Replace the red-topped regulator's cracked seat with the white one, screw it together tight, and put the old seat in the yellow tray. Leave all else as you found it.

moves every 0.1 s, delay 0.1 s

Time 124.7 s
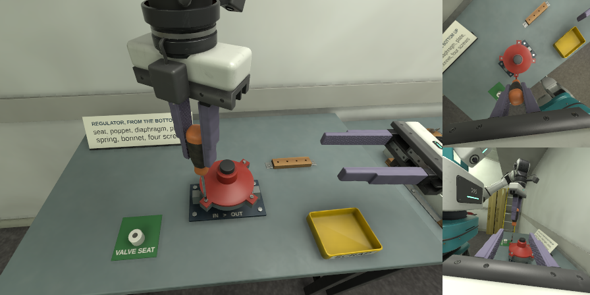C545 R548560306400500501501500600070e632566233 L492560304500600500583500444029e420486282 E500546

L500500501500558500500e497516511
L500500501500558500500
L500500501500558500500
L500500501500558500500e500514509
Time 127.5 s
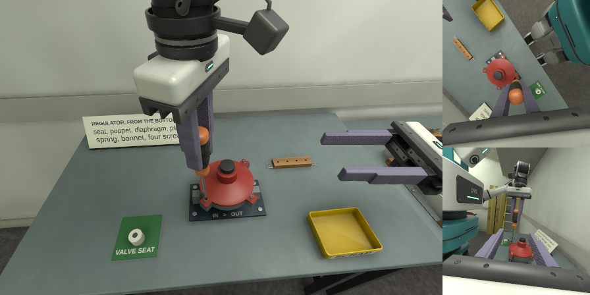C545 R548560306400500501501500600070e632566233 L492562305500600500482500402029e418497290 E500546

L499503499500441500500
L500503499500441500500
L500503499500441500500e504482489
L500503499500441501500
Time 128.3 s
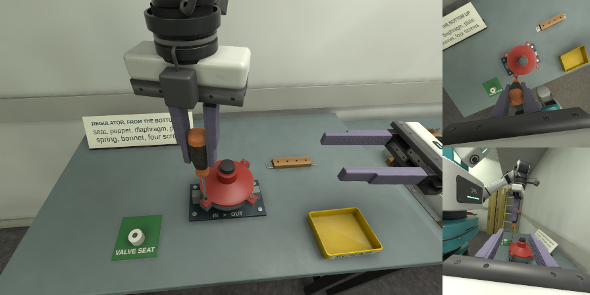C545 R548560306400500501501500600070e632566233 L492562304500600500600500491029e421485282 E500546

L501503500499441500500
L501503500499441500500
L501503500500441500500e515480482
L501502500500445500500
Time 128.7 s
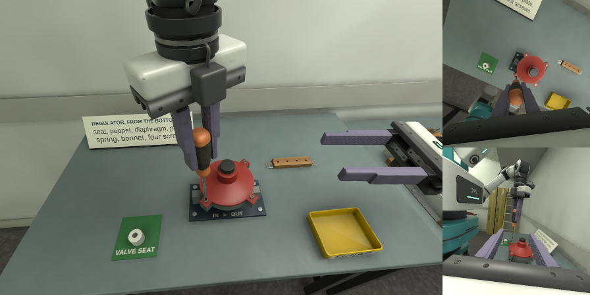C545 R548560306400500501501500600070e632566233 L493561304501600500571500571029e425478276 E500546

L501498500500465500500
L500495500500492500500
L500494500499522500500
L499497499500546500500
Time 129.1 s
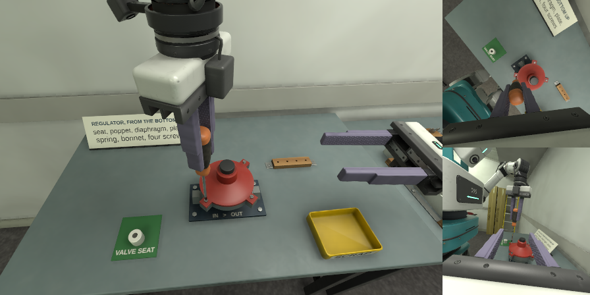C546 R548561306400500501501500600070e631566233 L493560304500600500543500590029e429472270 E500546

L499500500500556500500
L499500500500557500500
L499500500500558500500e491516514
L499500500500558500500
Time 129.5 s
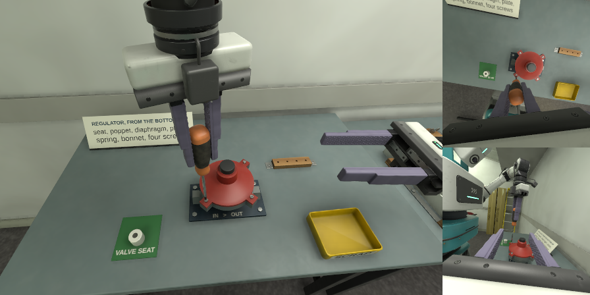C546 R548560306400500501501500600070e632566233 L492560304500600500596500529029e423480277 E500546

L499500500500558500500
L499500501500558500500
L499500501500557500500e495516511
L500500501500557500500
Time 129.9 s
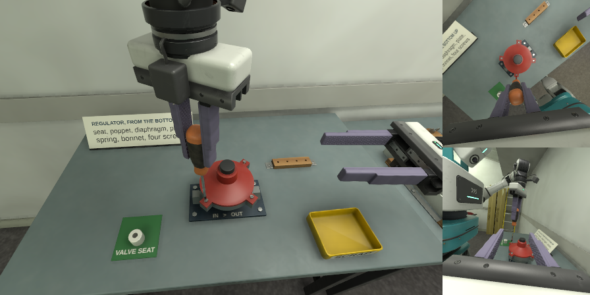C546 R548560306400500501501500600070e632566233 L492560304500600500576500435029e420489284 E500546

L500500501500558500500
L500500501500558500500
L500500501499558500500e499514509
L500500501500558500500
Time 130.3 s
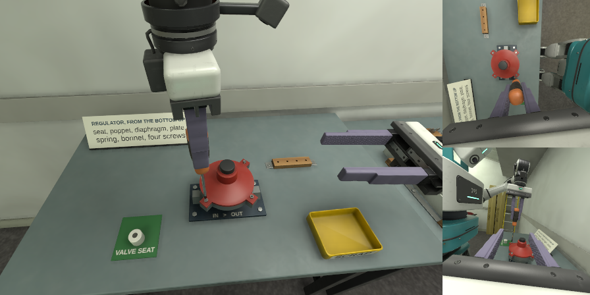C546 R548560306400500501501500600070e632566233 L492560305500600500509500400029e419495288 E500546

L501500500500558500500
L501500500500558500500
L501500501500558500500e502513507
L501500501500558501500
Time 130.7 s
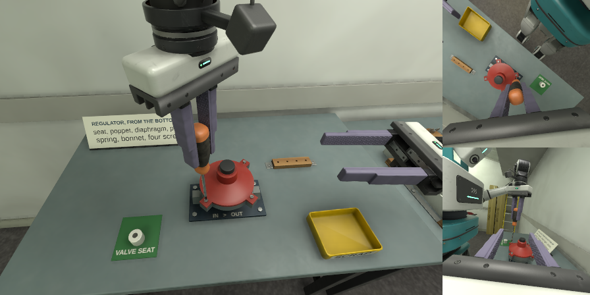C546 R548561306400500501501500600070e632566233 L492560305500600500429500430029e418502292 E500546

L501500500500558500500
L501500499500558500500e502512506
L501501499500558500500
L501501499500554500500e502506503
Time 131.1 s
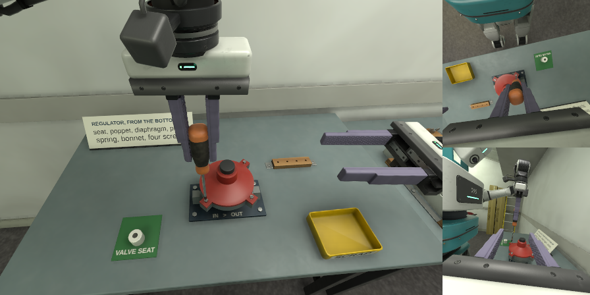C546 R548561306400500501501500600070e632566233 L493560305500600500401500510029e419508295 E500546

L500505500500533500500e500498499
L500506500501511500500e498495497
L500504500e499497498
hold
